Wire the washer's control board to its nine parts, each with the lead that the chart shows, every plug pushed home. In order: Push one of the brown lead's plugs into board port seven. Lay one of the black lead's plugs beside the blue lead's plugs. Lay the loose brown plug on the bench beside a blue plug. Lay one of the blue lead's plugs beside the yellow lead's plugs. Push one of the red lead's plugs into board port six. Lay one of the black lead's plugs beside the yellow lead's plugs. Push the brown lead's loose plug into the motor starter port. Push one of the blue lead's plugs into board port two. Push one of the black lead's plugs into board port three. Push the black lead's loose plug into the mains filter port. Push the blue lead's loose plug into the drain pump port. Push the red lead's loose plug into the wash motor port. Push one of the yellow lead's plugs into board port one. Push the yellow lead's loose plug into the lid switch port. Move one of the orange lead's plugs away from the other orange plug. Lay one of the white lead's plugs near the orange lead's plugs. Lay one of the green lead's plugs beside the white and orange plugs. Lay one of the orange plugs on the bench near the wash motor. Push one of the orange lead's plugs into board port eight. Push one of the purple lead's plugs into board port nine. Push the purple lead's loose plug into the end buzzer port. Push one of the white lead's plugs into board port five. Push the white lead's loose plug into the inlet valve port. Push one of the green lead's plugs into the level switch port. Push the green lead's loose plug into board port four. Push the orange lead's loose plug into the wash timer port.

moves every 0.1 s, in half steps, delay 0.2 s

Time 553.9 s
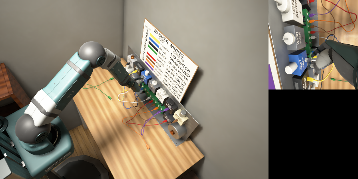C553 R524733443539533586514590459011t515529624i515565625m507544570e466616378

R416474454498492499500m500500502
R405474453495484496500m500500502
R405478458493474490500t501497501i500503500
R427492477486462482500
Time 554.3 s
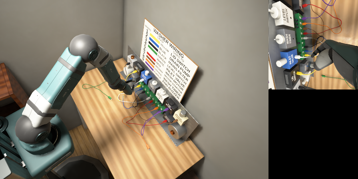C553 R506728432534534588518589459010t515529624i515565625m507543573e459604373

R452506495479450475500
R470512508477444469500t500499500
R475514510476444467500
R479514512476444467500
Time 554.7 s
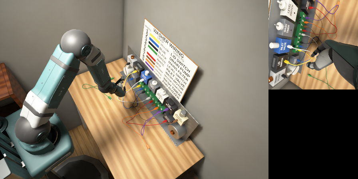C553 R494728430511542590546578458015t515526625i515568625m507543574e456601373

R479514512475444468500
R478514514477444469500
R478514514478444467500
R478512514478444467500
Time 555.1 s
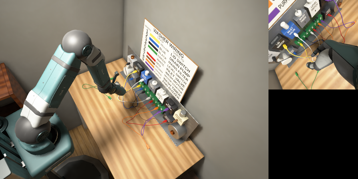C553 R489731432487557581577557472015t515526625i515568625m507543574e456603375

R478512514478444467500
R476512513478444467500
R475514515478444467500
R473514516480444468500
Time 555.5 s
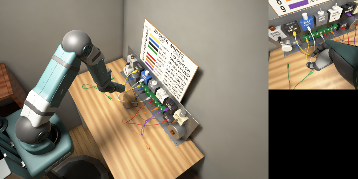C553 R485734434474572564593537496015t515526625i515568625m507543574e455604376

R473512516480444468500
R474512514480444468500
R474514514480442468500
R474516514480442466500
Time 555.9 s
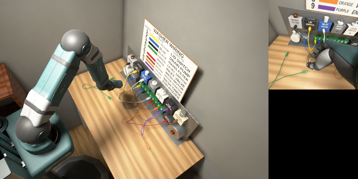C553 R479738436472588537592515536015t515526625i515568625m507543574e453605380

R473520516482444467500
R474534514483448470500
R474546512486454474500
R483552508491470482500
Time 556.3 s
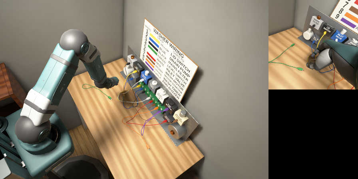C553 R474743438483597515573502569015t515526625i515568625m507543574e451609384

R492546503
R497526501
R498510499500500500500
hold
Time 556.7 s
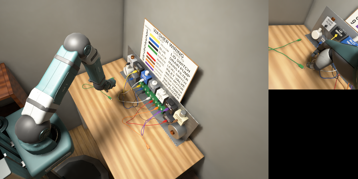C553 R472752438489599509563500578015t515526625i515568625m507543574e451616388

hold
hold
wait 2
R499520502
R499544502502502501500
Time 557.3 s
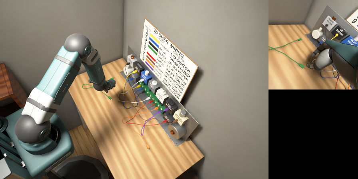C553 R472753438489599509563500578015t515526625i515568625m507543574e451616388

R499568502503506504500
R498578504505506504500
R497576501
R498564499502502501500
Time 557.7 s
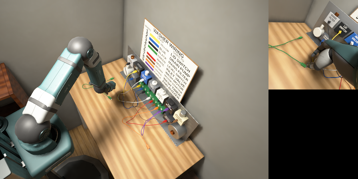C553 R472763439487599510564500576015t515526625i515568625m507543574e453628393

R501548498
R501534498
R500518500
hold
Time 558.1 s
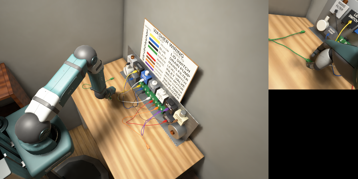C553 R471775439487598511565500576015t515526625i515568625m507543574e455638395

hold
Rt500506500i500495500
hold
Rt500506500i500495500
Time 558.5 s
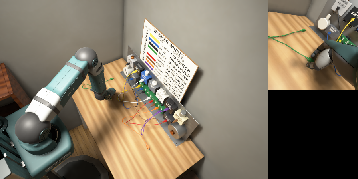C553 R471777439487598511565500576013t515527625i515567625m507543574e455639396

Rt500505500i501495500
Rt500505500i501495500
Rt500505500i501495500
Rt499505500i500495500
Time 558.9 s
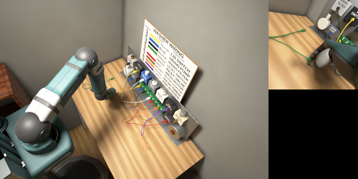C553 R471777439487598511565500576004t516533625i516561626m507543574e455639396

Rt500505498i500494498
Rt501511496i502489496m500500497
Rt502516493i503485493
Rt502516494m500500497
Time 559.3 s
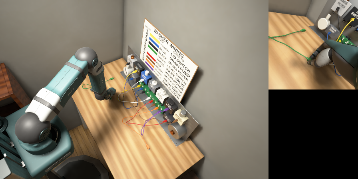C553 R471777439487598511565500576000t515535625i516558626m507544573e455639396

Rt502516494i502485494m500500497
Rm500500497
Rm500500497
hold
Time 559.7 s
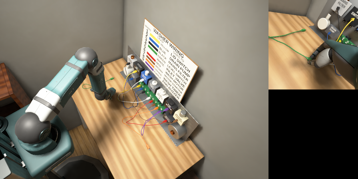C553 R471777439487598511565500576000t515536624i516558625m507544569e455639396

Rm500500497
hold
Rt501514495i502486495m500500497
R502500501497494496500t501512496i502488496
R501500503494488493500t501510497i502490497m500501498
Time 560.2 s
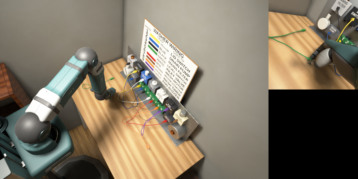C553 R471777439487598511565500576000t515536624i516558625m507544566e455639396

R498498504491480487500t501509498i501491498
R498498504490474484500t501508498i501492498
R498500504489470481500t501507498
R498500504489470481500i501493498
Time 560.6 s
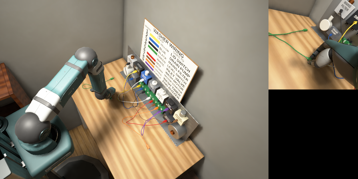C553 R471777440493600506557499582000t515536624i516558626m507545563e454638396

R498500504491470482500m500500501
R496502503491470481500t500506498
R496502503493470481500m500500502
R496502503494470480500
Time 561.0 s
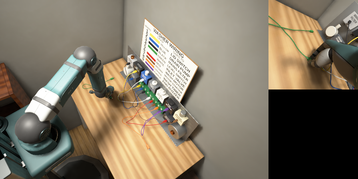C553 R472777440506600498537500593001t515536624i516558626m507545563e453638396

R496502503494470480500i501494498
R495502502495470478500
R496504500498472477500
R496504500499472478500m499499501
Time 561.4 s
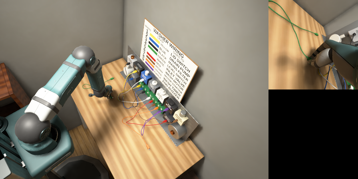C553 R471777441521598497516500599001t515536624i516558626m507545565e451638397

R496502500499472478500
R496502500500472476500
R496504500503474475500
R496504500504474473500
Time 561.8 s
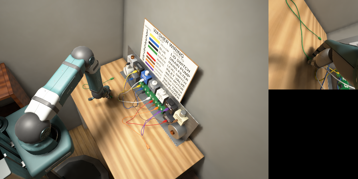C553 R471777441536593501498500600000t515536624i516558626m506544566e450640398

R496504498504476473500
R496504498506478472500
R496506498506478472500
R496506498508480473500
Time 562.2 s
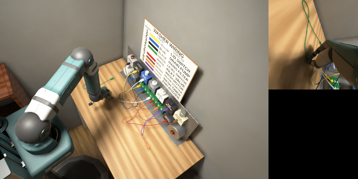C553 R471777441554583513477500597000t515536624i516558626m506544566e449644399

R496506498508484477500
R497508496506488483500
R499510497502494490500
R500508500502498496500
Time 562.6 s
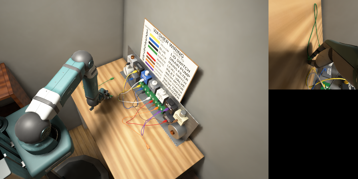C553 R471777442565573524466500594000t515536624i516558626m506544566e448648400

hold
Rt502506499
hold
hold
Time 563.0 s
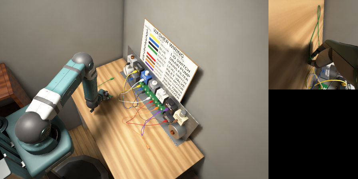C553 R470778441567569527463500593000t514536625i516558626m506544566e448651401

Rt503512496i502488496m500500501
Rt504521492i504480492
Rt505526489i505475488m500501499
R501502498i504475488m500501498
R499486493497500501500m500500497
R499460488496498498500m500500498
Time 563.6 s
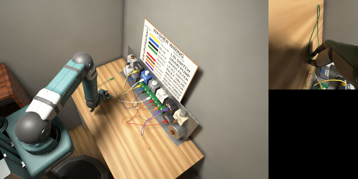C553 R470778442567569527463500593000t515537624i516557625m506545565e448651401

R499436473493494492500
R499422455486492487500
R502414444483490485500
R507412437481490484500
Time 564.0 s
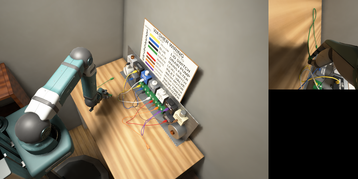C553 R470766436570567525460507591000t515537624i516557625m506545564e448638399

R520418430481494484500
R533426425480496486500
R547438423482502487500
R562448421481506489500
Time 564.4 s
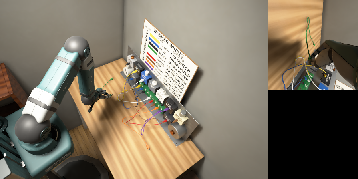C553 R473749422575563521456524587000t515537624i516557625m506545564e449618390

R571456420481508489500
R575460420482510491500
R576462419482512491500
R576464419481512493500
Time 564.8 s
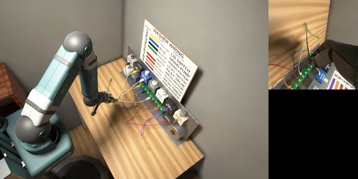C553 R486739406580559509463538585000t515537624i516557625m506545564e456606378

R576464419481510493500
R577464421480510495500
R587464433478506494500
R595470452476500495500
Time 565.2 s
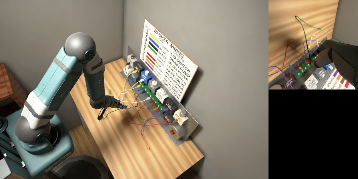C553 R500732389583555496470551581000t515537624i516557625m506545564e461597364

R594486498475490497500
R589500542477480498500
R581512562480478500500
R572516563487484500500
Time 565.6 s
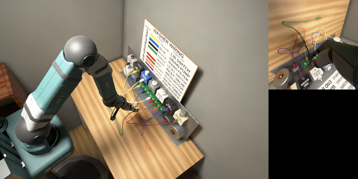C553 R519728388585552493466564569000t515537624i516557625m506545564e464596358

R567518556494490499500
R563518549
R559518543
R553514538500500500500
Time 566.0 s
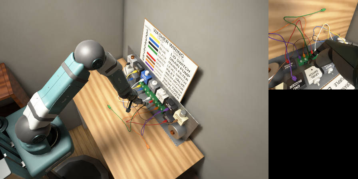C553 R534732400586552497461568562000t515537624i516557625m506545564e470604363

R542510528
R530504521
R525502518
R523500517
